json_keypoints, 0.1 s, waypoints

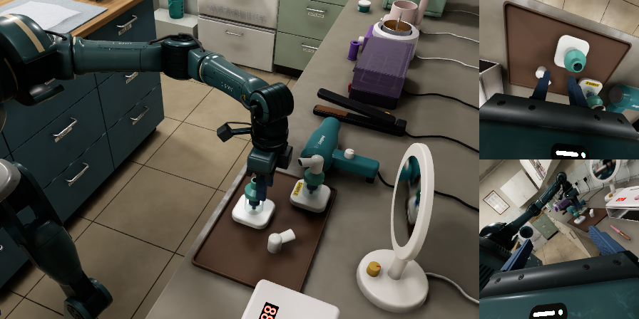R 407 -120 260, 8 99 -7, 92 -10 -38, 110. L 548 381 128, 0 1 -100, -28 96 1, 34. Camera 881 -179 767, -44 61 -66, 80 60 3
{"right": {"points": [398.3, -239.7, 268.7, 347.7, -114.1, 285.3, 467.0, -126.7, 235.2]}, "left": {"points": [547.2, 380.0, 248.0, 540.2, 406.9, 128.2, 555.3, 354.8, 127.8]}}

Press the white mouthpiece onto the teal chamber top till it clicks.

{"right": {"points": [398.2, -239.8, 268.6, 347.5, -114.1, 285.2, 466.9, -126.7, 235.2]}, "left": {"points": [575.1, 363.7, 236.4, 559.1, 386.1, 116.5, 591.9, 343.0, 116.3]}}
